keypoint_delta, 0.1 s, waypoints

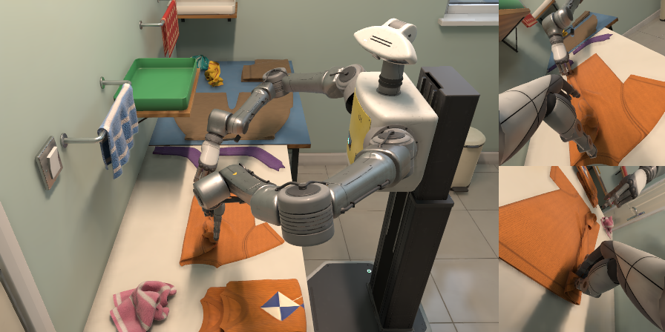R -175 954 1288, -38 93 1, -3 0 -100, 0, tips 18 45 133, 25 61 135, 6 61 135, -11 57 131. L -102 881 982, 0 100 0, 14 0 -99, 72, tips 9 9 133, 17 -111 135, 7 -46 84, -11 -43 74. Base. Camera 984, 0 57 82, 100 1 0

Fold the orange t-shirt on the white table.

R500500500499500505499500496t501511495i499492497m500495498r500501500 L496504502499500506501500494t501495501i500505501m500500497r500500498 B500500500
